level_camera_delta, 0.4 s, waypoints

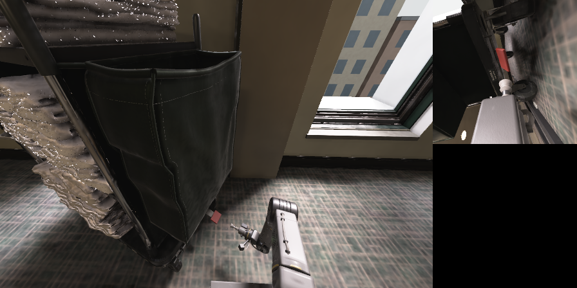R 89 930 472, -85 10 52, 8 99 -6, 40. Base. Camera 1102, 0 57 82, 100 0 0

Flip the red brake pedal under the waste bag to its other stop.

R437556539500500499500 B500500500
